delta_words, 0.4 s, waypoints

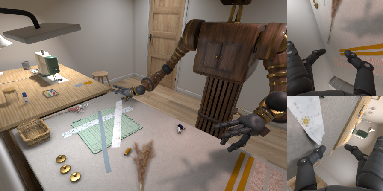R -188 625 1206, -76 46 45, -58 -80 -17, 50, tips 0 -35 145, 23 102 130, 0 33 147, -23 100 131. L 328 427 444, -68 70 -20, 67 71 22, 50, tips 0 35 145, 23 -102 129, 0 -33 147, -23 -103 129. Camera 687, 1 46 89, 100 -3 0

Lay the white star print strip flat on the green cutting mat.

R right 17 up 95 near 24 tipnear 8 cw 2 tipleft 3 open 1t500499500i500500500m500501500r500503497 L right 0 open 1t500500500i500500500m500500500r500501501
